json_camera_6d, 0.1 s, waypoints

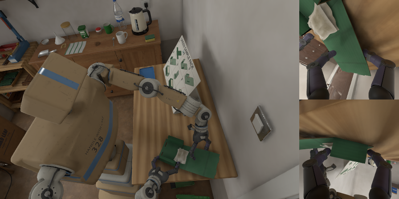R 93 316 873, 47 -29 83, -88 -10 46, 96, tips 0 -57 146, 0 56 147. L 254 279 859, 7 93 36, 84 -25 48, 66, tips 0 42 142, 0 -41 143. Base. Camera 922, -16 -59 -79
{"right": {"position": [0.093, 0.316, 0.873], "rotation": [0.046, 0.951, 0.307, -0.883, -0.105, 0.458], "gripper": 0.096, "thumb": [0.000, -0.057, 0.146], "index": [0.000, 0.056, 0.147]}, "left": {"position": [0.254, 0.279, 0.859], "rotation": [-0.541, -0.272, 0.796, 0.838, -0.253, 0.483], "gripper": 0.066, "thumb": [0.000, 0.042, 0.142], "index": [0.000, -0.041, 0.143]}, "base": [0.000, 0.000, 0.000]}

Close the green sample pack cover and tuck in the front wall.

{"right": {"position": [0.081, 0.323, 0.852], "rotation": [0.040, 0.950, 0.309, -0.885, -0.110, 0.453], "gripper": 0.095, "thumb": [0.000, -0.057, 0.146], "index": [0.000, 0.056, 0.147]}, "left": {"position": [0.254, 0.279, 0.860], "rotation": [-0.538, -0.270, 0.798, 0.839, -0.259, 0.478], "gripper": 0.066, "thumb": [0.000, 0.041, 0.142], "index": [0.000, -0.041, 0.143]}, "base": [0.000, 0.000, 0.000]}
